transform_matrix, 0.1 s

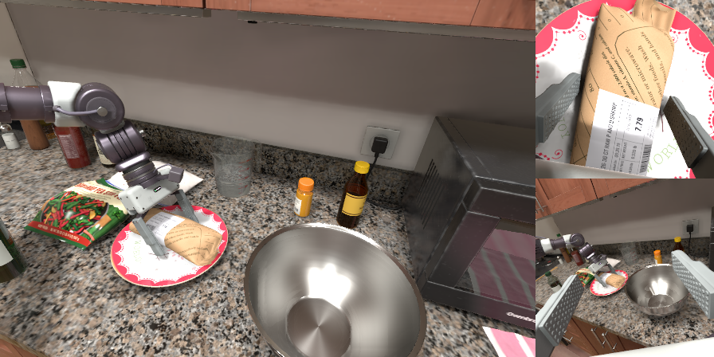R 406 -94 382, 37 93 -7, 93 -37 -2, 104. L 434 480 27, 24 -42 -87, -87 -49 0, 98. Camera 336 12 464, 50 69 -53, 83 -56 5
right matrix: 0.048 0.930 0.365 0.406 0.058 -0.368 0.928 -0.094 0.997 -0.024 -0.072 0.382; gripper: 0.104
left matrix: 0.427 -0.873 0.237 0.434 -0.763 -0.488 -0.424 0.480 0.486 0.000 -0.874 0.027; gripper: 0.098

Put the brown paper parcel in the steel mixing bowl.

right matrix: 0.047 0.930 0.365 0.406 0.057 -0.368 0.928 -0.094 0.997 -0.023 -0.071 0.382
left gripper: 0.062
